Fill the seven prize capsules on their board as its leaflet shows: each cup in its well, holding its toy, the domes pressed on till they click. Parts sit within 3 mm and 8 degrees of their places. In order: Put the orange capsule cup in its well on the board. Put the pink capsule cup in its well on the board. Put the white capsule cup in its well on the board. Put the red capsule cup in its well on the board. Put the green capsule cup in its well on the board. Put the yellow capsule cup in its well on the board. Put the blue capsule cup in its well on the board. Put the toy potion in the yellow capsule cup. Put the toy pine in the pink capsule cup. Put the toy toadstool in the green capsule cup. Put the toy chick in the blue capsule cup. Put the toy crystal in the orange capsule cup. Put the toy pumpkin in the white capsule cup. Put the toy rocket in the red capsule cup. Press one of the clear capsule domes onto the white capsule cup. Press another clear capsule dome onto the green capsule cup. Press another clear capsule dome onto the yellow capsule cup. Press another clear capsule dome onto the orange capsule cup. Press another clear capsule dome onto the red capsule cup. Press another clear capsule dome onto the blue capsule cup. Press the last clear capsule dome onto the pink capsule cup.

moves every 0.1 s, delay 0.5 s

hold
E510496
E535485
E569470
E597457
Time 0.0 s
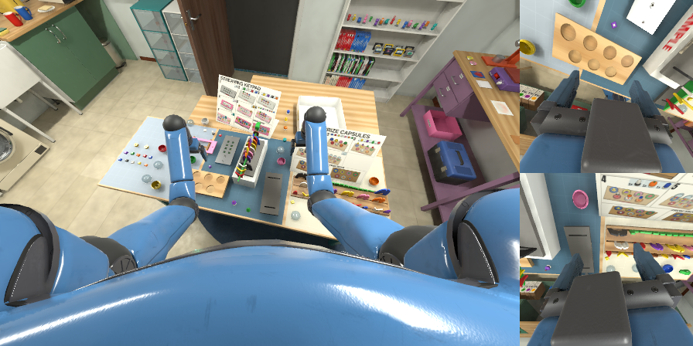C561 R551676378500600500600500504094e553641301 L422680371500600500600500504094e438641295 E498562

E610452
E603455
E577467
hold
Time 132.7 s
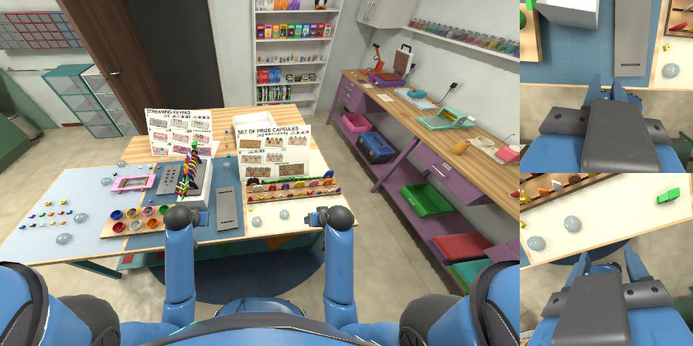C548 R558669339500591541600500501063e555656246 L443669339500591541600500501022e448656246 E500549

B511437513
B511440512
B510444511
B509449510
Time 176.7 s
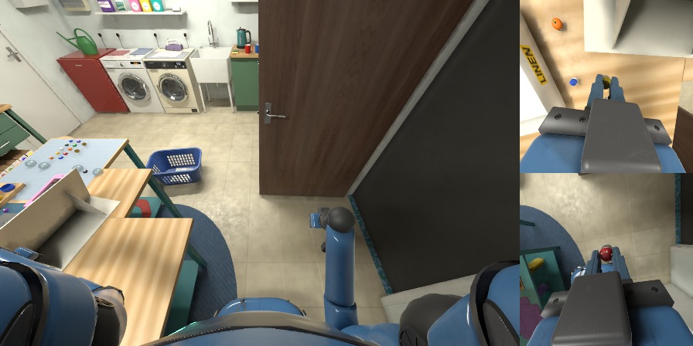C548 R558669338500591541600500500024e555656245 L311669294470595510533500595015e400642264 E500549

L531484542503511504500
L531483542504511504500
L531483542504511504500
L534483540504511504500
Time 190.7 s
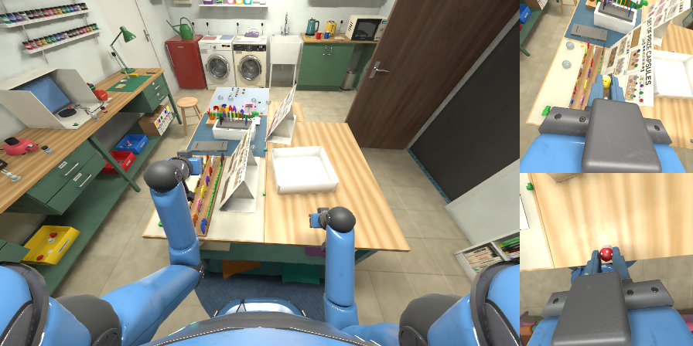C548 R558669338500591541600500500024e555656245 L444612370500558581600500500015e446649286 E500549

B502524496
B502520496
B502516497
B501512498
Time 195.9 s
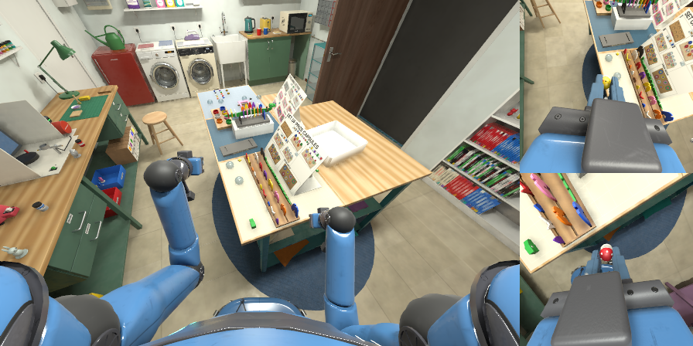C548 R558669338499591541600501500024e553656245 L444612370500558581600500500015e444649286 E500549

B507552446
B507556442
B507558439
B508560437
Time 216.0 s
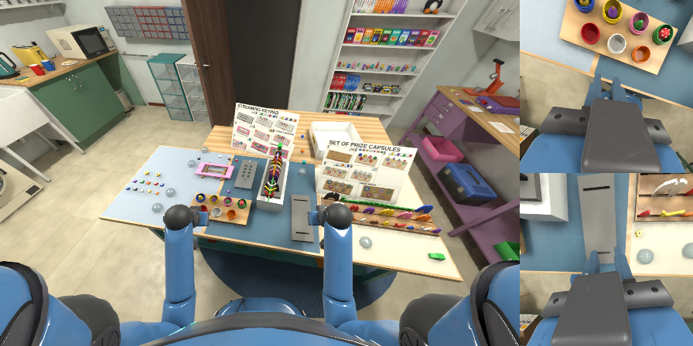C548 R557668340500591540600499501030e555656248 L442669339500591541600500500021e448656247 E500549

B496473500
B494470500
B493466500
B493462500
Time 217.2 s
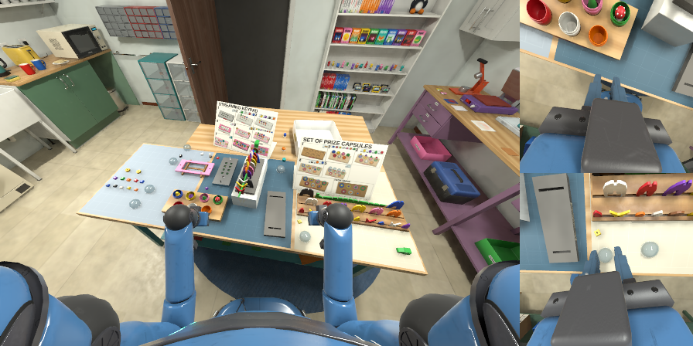C548 R557668340500591540600499501030e555656248 L442669339500591541600500500021e447656247 E500549

B490444500
B490443500
B489443500
B489443501
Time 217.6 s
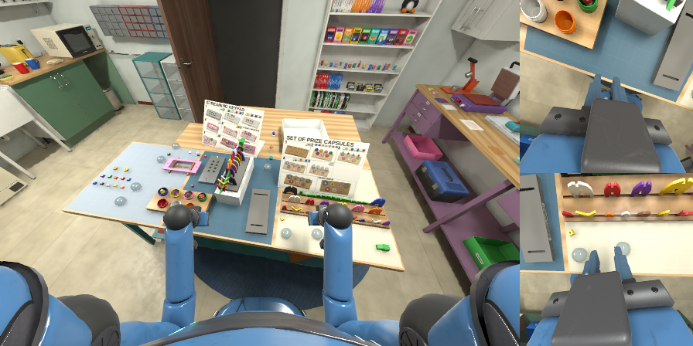C548 R557668340500591540600499501030e555656248 L442669339500591540600500500021e448656246 E500549

B490443501
B490443500
B490444500
B490446500
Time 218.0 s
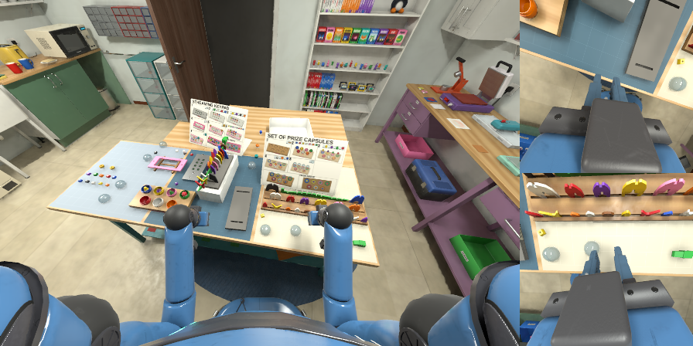C548 R557668340500591540600499501030e555656248 L442669339500591541600500500021e447656247 E500549

B490447500
B490448500
B491450500
B491452500
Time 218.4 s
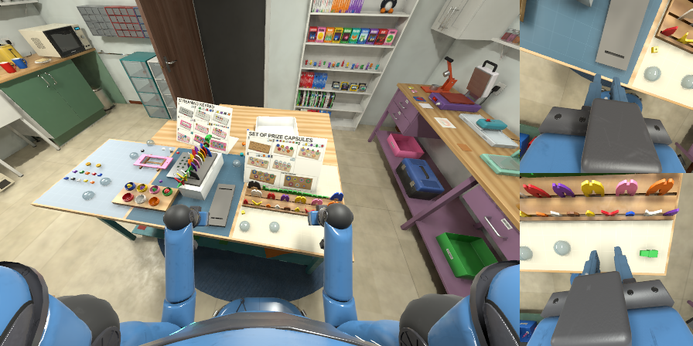C548 R557668340500591540600499501030e555656248 L442669339500591541600500500021e447656247 E500549

B492454500
B492457500
B493460500
B493463501
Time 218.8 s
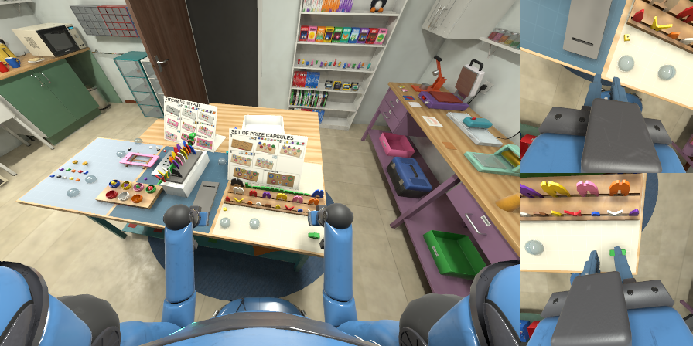C548 R557668340500591540600499501030e555656248 L442669339500591541600500500021e447656247 E500549

B494466501
B494470500
B495474500
B496477500
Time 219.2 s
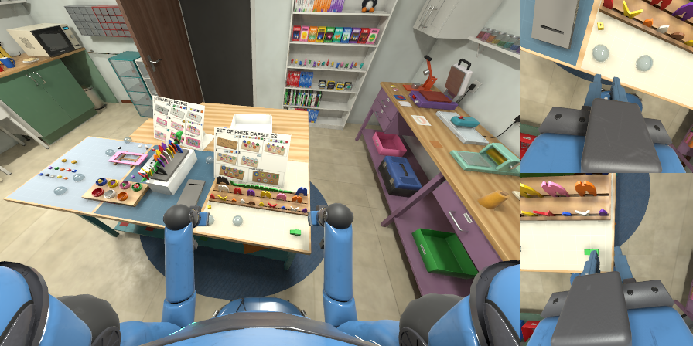C548 R557669340500591540600499501030e554656248 L442669339500591541600500500021e447656247 E500549

B497480500
B497484500
B498489500
B499493500
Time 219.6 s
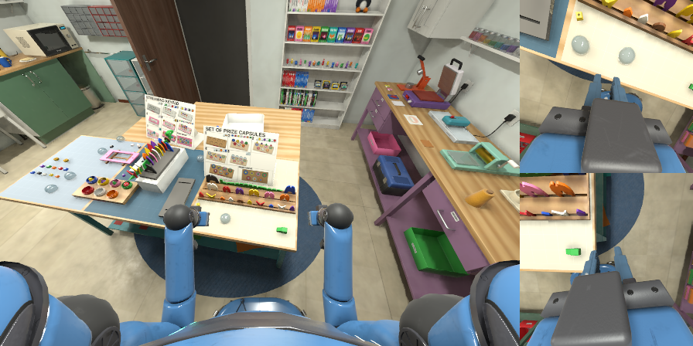C548 R557668340500591540600499501030e554656248 L442669339500591541600500500021e447656247 E500549

hold
B500497502
B499493507
B499488514
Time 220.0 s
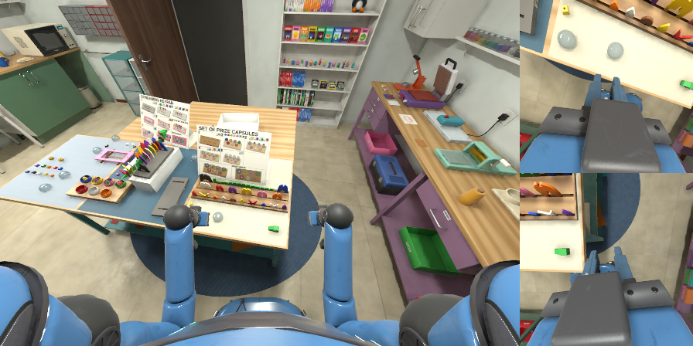C548 R557669340500591540600499501030e554656248 L442669339500591541600500500021e447656246 E500549

B499482521
B499476527
B498471532
B498467537
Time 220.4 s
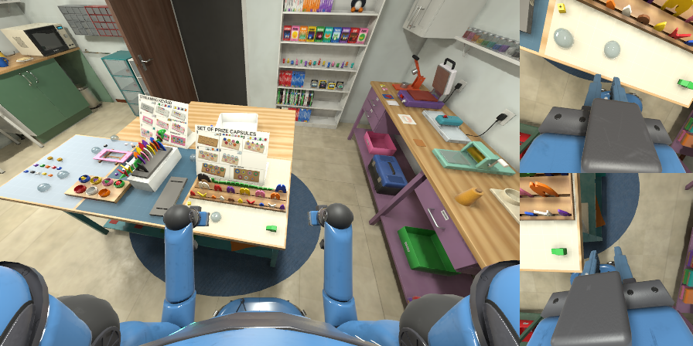C548 R557668340500591540600499501030e555656248 L442669339500591541600500500021e448656247 E500549

B498462543
B498458548
B498454552
B499451556
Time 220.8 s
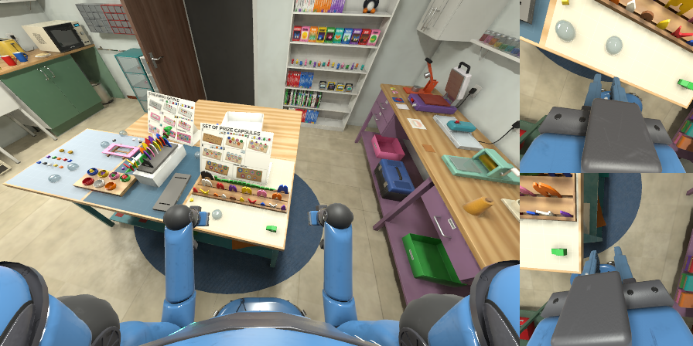C548 R558668340500591540600499501030e555656248 L442669339500591541600500500021e448656247 E500549

B499448559
B499445562
B498443564
B498442565
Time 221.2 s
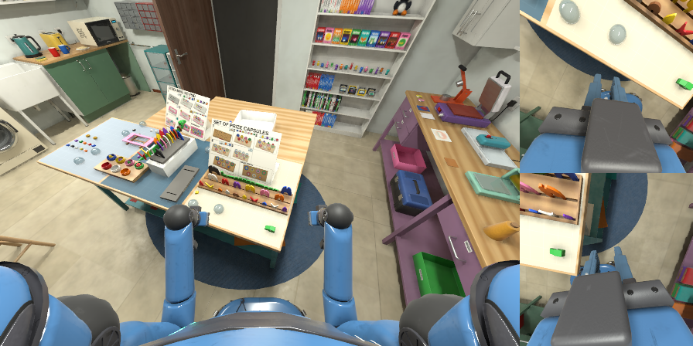C548 R558668340500591540600499501030e556656248 L442669339500591541600500500021e448656247 E500549

B499442566
B499441567
B499442566
B499443565
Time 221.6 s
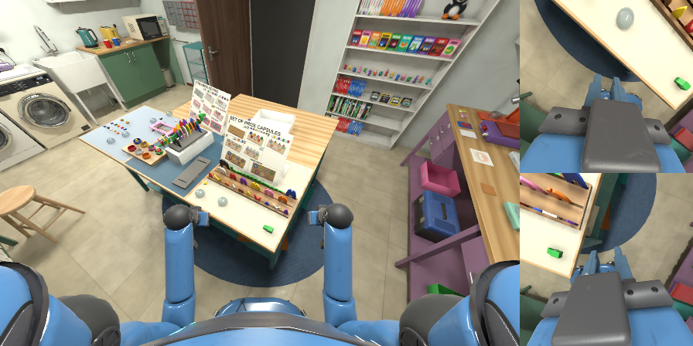C548 R557668340500591540600499501030e555656248 L442669339500591541600500500021e448656247 E500549

B499444564
B498446561
B498448558
B498451555
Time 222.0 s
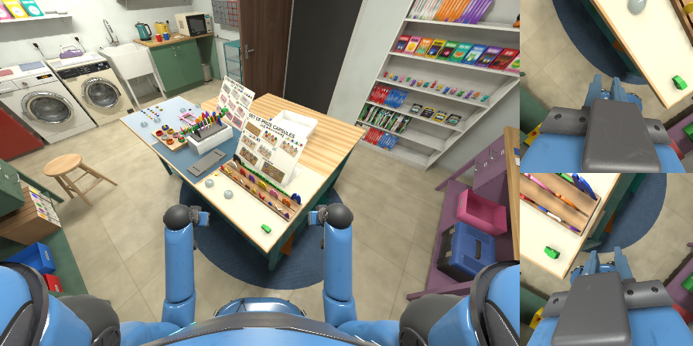C548 R557668340500591541600499501030e555656248 L442669339500591541600500500021e447656247 E500549

B498455552
B498459547
B499463542
B499468536
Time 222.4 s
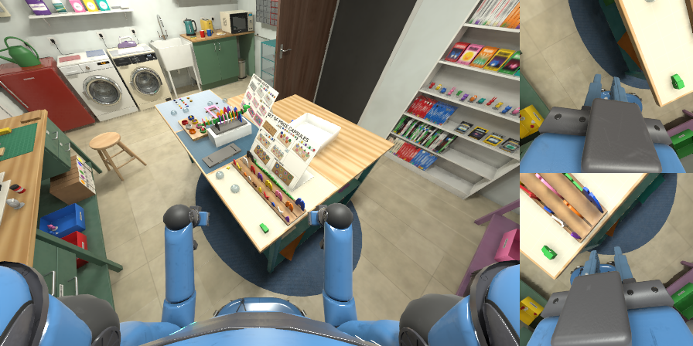C548 R557668340500591540600499501030e555656248 L442669339500591541600500500021e447656247 E500549

B498473531
B498478525
B499483519
B499489513
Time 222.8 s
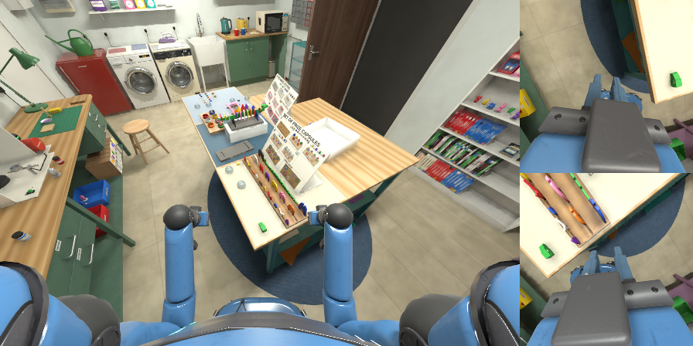C548 R557668340500591540600499501030e554656248 L442669339500591541600500500021e447656247 E500549

B499494507
B500496503
B501493502
B502487504
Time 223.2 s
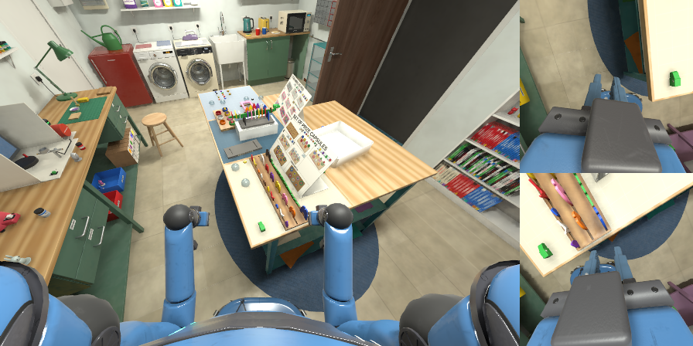C548 R557669340500591540600499501030e554656248 L442669339500591541600500500021e447656246 E500549

B503479507
B505471510
B506465513
B506459515
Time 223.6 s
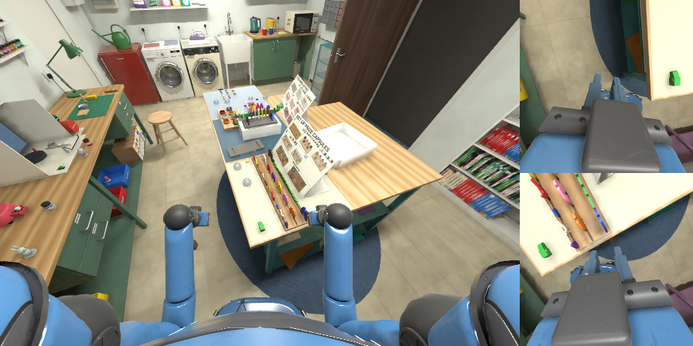C548 R557668340500591540600499501030e555656248 L442669339500591541600500500021e447656247 E500549

B507454517
B508449519
B509445520
B509441521
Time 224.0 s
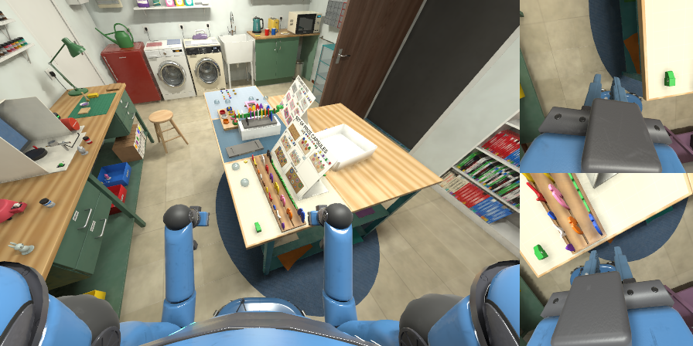C548 R558668340501591540600499501030e556656248 L443669339500591541600500500021e448656247 E500549

B510438522
B510436524
B511435524
B511434524
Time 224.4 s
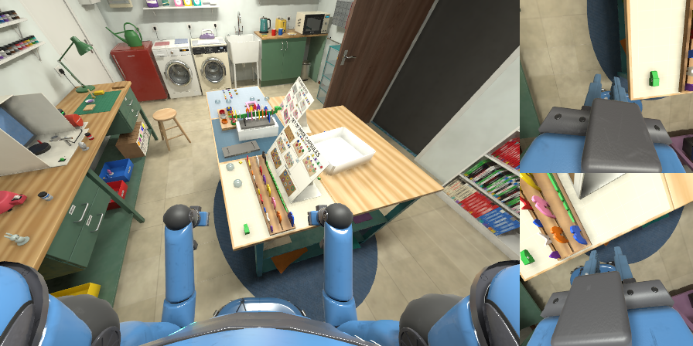C548 R558668340500591540600499501030e556656248 L443669339500591541600500500021e448656247 E500549

B511433524
B510434524
B510437523
B510439522
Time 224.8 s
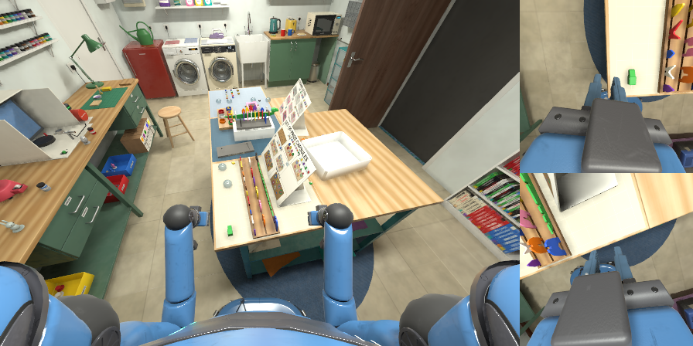C548 R557668340500591540600499501030e555656248 L442669339500591541600500500021e447656247 E500549

B510442521
B509446520
B508450519
B507455517
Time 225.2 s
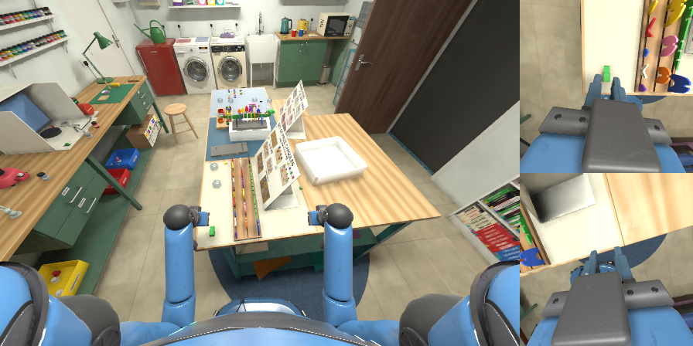C548 R557668340500591540600499501030e555656248 L442669339500591541600500500021e447656246 E500549

B506461514
B504467512
B503473510
B503480507
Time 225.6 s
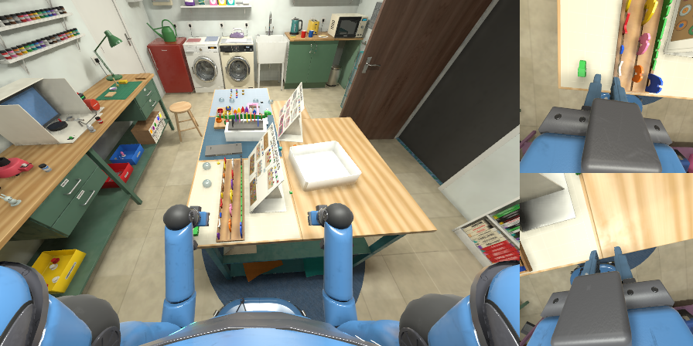C548 R557668340500591540600499501030e555656248 L442669339500591541600500500021e447656247 E500549

B502487504
hold
hold
hold
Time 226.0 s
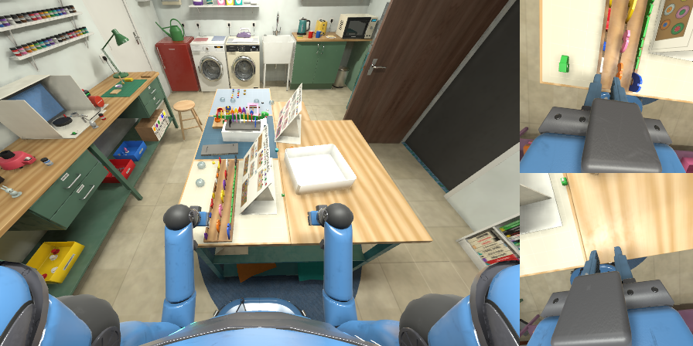C548 R557669340500591540600500501030e554656248 L442669339500591541600500500021e446656246 E500549

hold
hold
hold
hold
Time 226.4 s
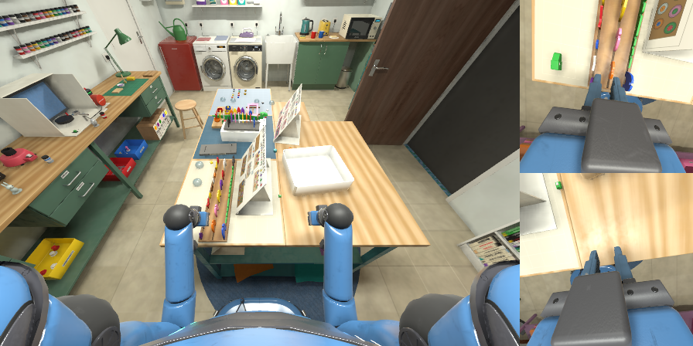C548 R557669340500592540600500501030e554656247 L442669339499591540600500500021e446656246 E500549

hold
hold
hold
B500498500
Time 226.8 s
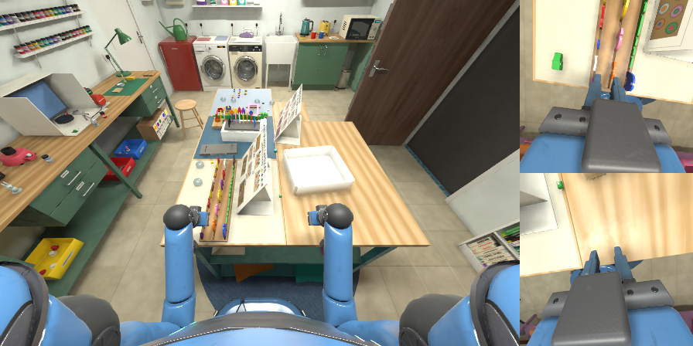C548 R558668340500591540600499501030e555656248 L442669339500591541600500500021e448656247 E500549

B500495501
B500491501
B499487501
B499482502
